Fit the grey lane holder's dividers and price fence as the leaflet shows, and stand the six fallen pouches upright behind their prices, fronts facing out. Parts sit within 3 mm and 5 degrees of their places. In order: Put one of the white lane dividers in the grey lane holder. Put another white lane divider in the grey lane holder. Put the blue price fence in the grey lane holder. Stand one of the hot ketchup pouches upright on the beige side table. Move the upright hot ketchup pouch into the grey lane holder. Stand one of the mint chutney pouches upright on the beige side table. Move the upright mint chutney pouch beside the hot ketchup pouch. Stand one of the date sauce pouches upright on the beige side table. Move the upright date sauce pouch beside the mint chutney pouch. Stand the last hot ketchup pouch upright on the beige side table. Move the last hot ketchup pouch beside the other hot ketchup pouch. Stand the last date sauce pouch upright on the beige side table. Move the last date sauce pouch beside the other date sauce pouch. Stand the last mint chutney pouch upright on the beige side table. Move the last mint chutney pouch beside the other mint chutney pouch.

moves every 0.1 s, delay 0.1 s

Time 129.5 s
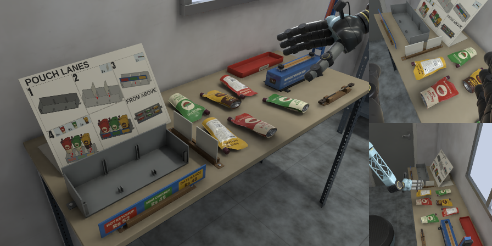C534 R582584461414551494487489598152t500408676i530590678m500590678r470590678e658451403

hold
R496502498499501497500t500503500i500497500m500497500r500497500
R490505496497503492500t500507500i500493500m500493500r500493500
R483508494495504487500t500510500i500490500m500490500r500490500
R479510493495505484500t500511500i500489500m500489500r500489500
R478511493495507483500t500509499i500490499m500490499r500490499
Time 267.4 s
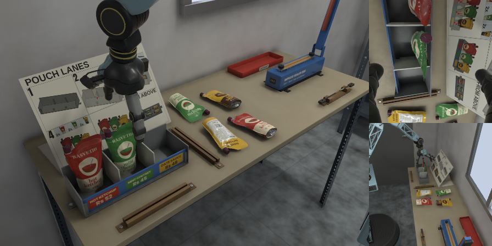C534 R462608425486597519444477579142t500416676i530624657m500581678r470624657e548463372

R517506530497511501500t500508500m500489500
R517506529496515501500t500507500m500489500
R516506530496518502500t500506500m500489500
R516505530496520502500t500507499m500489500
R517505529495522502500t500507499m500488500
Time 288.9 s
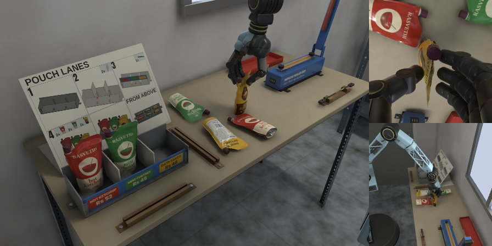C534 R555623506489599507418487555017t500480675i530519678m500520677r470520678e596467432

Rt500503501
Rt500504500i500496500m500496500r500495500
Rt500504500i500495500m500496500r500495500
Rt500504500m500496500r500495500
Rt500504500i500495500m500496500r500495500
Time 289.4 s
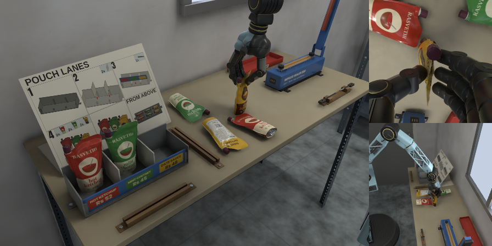C534 R555623506489599507418487555007t500484675i530513678m500515678r470513678e596467432

Rt500504500i500495500m500496500r500495500
Rt500504500i500495500m500496500r500495500
Rt500504500i500495500m500495500r500495500
Rt500505500i500495500m500495500r500495500
Rt500505500i500495500m500494500r500495500
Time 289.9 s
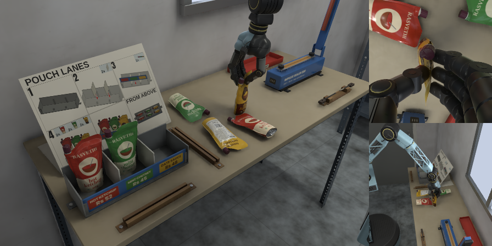C534 R555623506489599507418487555001t500487676i530507678m500511679r470507678e596467432

Rt500501500i500496500m500493500
Rt500506497i500497499m500495498r500497499
Rt500513494i500495497m500492496r500494497
Rt500519491i500492496m500489495r500492496
Rt500519492
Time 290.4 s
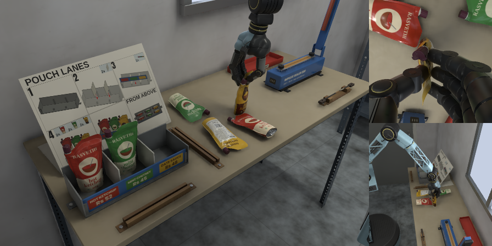C534 R555623506489599507418487555001t500488677i530501677m500511679r470501677e596467432

hold
hold
hold
hold
R500497500
R500493500
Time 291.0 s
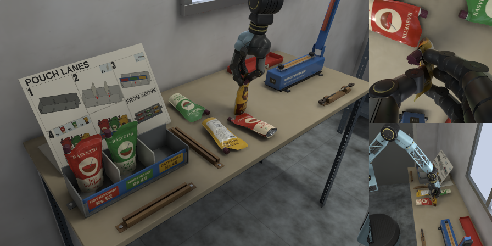C534 R555623506489599507418487555000t500490676i530498675m500514680r470498675e597466432

R499487499
R497481497500501501500
R492475492
R487471487500501500500
R481469481501502500500
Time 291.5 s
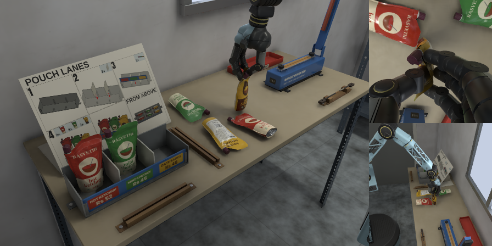C534 R553614504488599508418486556001t500490676i530498675m500514680r470498675e597461425

R476469475501503501500
R470470470501504501500
R465474466500505501500
R460480462500506502500
R458484460501506502500
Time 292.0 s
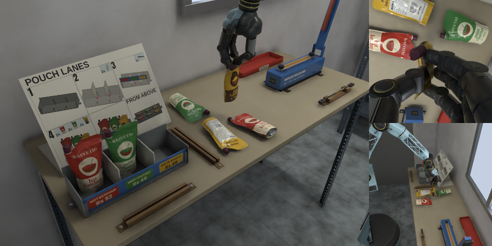C534 R537599489487599511423483562000t500490676i530497675m500514680r470498675e592452408

R457486458501506501500
R456489457501505501500
R457492458501505501500
R457493458501506502500
R456495458501506502500
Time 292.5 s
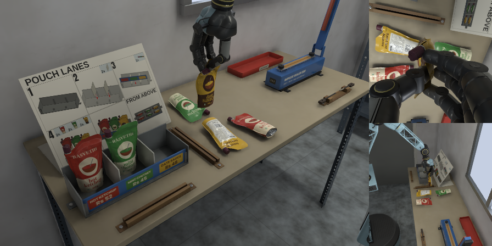C534 R514593467486598514430480569000t500491676i530497675m500514681r470497675e584448392

R456497457501505501500
R458499459501504501500e478502475
R460499461501503501500
R465500466501502501500
R470501471
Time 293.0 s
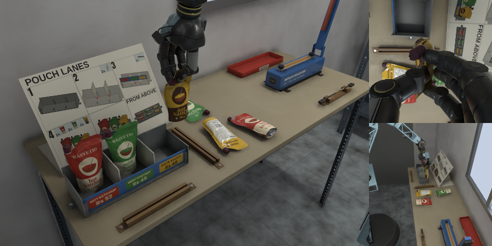C534 R492592445485597518437477574000t500491676i530497675m500514681r470497675e573449380

R477501478500501501500
R482500483
R489499489
R494499494
R498500497
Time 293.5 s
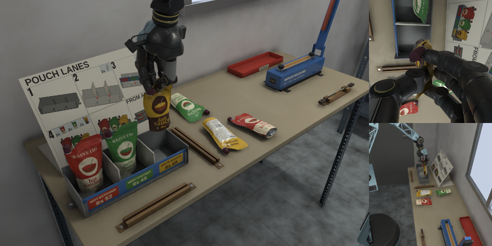C534 R482593436485597518438476575000t500491676i530497675m500515681r470497675e568450377

hold
hold
hold
R500501500
R499504499500499500500
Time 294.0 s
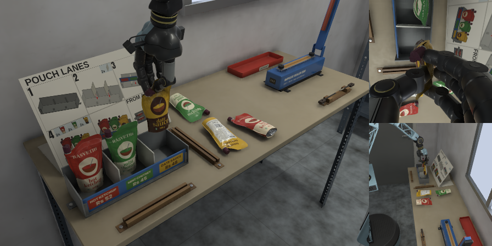C534 R482593435485597518438476575000t500491676i530497675m500515681r470497675e568451377

R498510499500498500500
R498516500500498500500
R498523500500498500500
R497528500500497500500
R497531501500497500500
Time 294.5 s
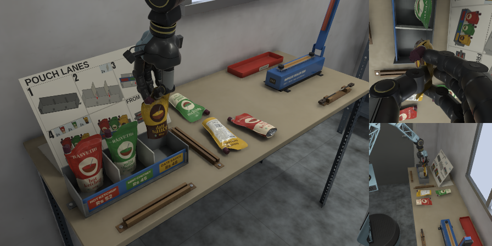C534 R480601435484597517435477573000t500491676i530497675m500515681r470497675e562455380

R497532501500498500500
R498529501500498501500
R499525501
R500518501
R500513500
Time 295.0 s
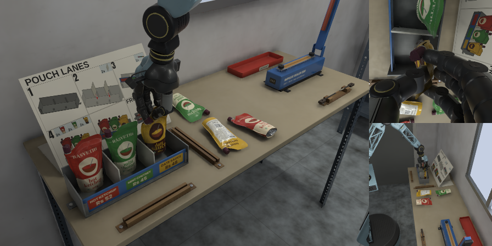C534 R479617436484597517433477570000t500491676i530497675m500515681r470497675e555461385

R499507500501500500500
R500504500
hold
hold
hold
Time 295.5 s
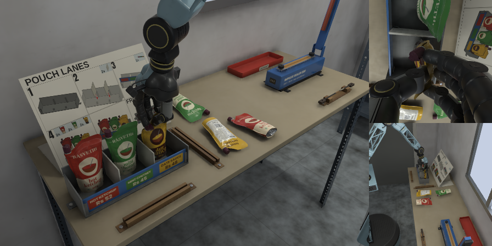C534 R479620436484597518433476570000t500491676i530497675m500515681r470497675e553463384

R500500500t500514493
Rt500507495i500506501m500490495r500505501
Rt500496499i500516503m500499497r500515503
Rt500489500i500516502m500504498r500516502
Rt500487500i500519502m500505498r500518502
Rt500488500i500516501m500506499r500512501
Rt500494500i500512502m500503500r500507501
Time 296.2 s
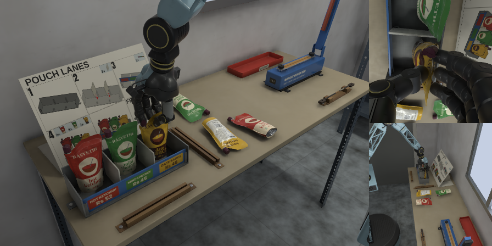C534 R479620436484597518433476570012t500482676i530515677m500517678r470515677e553463384

Rt500499500i500503501
R500498500i500498500
R500492500
R501484500t500497500i500501500m500503500r500504500
R501477500t500493500i500506500m500506500r500507500
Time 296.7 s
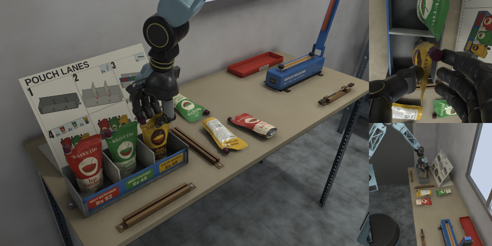C534 R479618436483597518433476570018t500479675i530520678m500520678r470519678e555461384

R500474500t500492500i500507500m500508500r500508500
R500477500m500506500
R500483500
R500491500
hold
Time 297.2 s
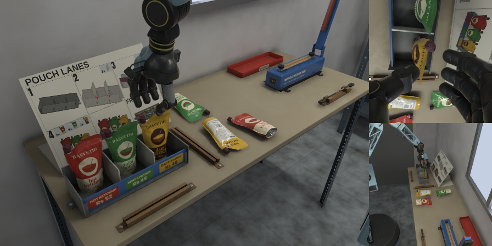C534 R479607436483597518433476570033t500471676i530527678m500527678r470527678e560456381

hold
hold
hold
Rt500497502i500505502m500503501r500505501
Rt500483506i500523504m500518505r500522504
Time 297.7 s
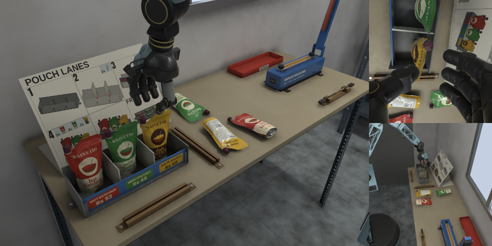C534 R479607436484597518433476570034t500471676i530527678m500528678r470527678e560457381

Rt500459506i500555502m500540505r500555502
Rt500446501i500582484m500549501r500582485
Rt500452495i500573476m500545495r500574476
Rt500471494m500528494
Rt500484495m500514496r500520485
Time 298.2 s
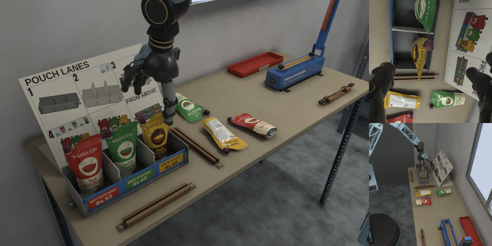C534 R479607436484597518433476570140t500418680i530613666m500582681r470613667e560456381

Rt500491497i500507494r500507494
Rt500495498
R504501503499501500500t500502499m500497500
R511503509499502500500t500507500m500493500
R517505514499505500500t500510500m500490500
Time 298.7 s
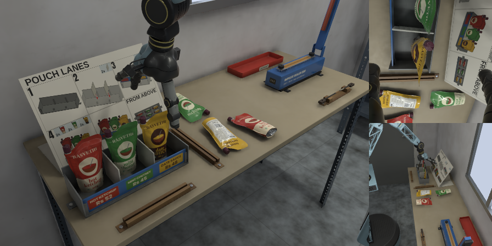C534 R480607437484597517434476571152t500409676i530624657m500588678r470625657e561456382

R519506516498509501500t500511499m500490499
R520507517496513501500t500510499m500490499
R521507517495516501500t500508500m500490500
R521507517495520501500t500507500m500489500
R520506517494524501500t500506500m500489500
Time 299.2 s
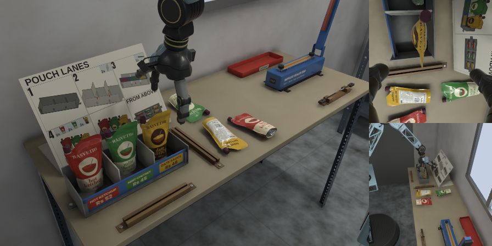C534 R491611445486598515451480585125t500423676i530624657m500572678r470625657e563457387

R520507517494527501500t500507500m500488500
R520507518494529501500t500507499m500488500
R521507516494530501500t500508499m500488500
R521507517494530501500t500508500m500488500
R521507517494530500500t500509500m500489497
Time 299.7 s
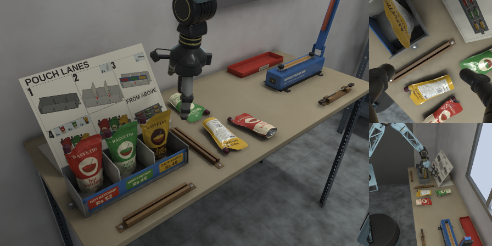C534 R502614454490599510502490599097t500433676i530624657m500554678r470625657e561459391

R521507517494530499500t500509500m500488491
R520507516495530499500t500510500m500489487
R520507516495530499500t500510500m500489485
R521506516495530499500t500510500m500490490
R521507517496531498500t500510496m500495495
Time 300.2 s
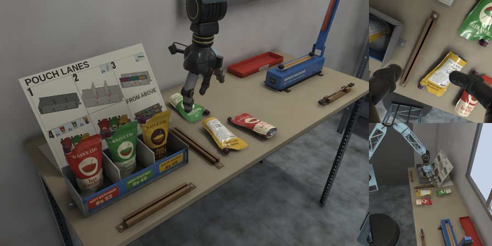C534 R513618463495600504555500583066t500446676i530624657m500535663r470625657e557463394

R521507517496531497500t500510491m500497499
R521507516496531497500t500511486m500496500
R521507517497531497500t500511485
R521507517497531496500t500510490
R521507516497531496500t500508495
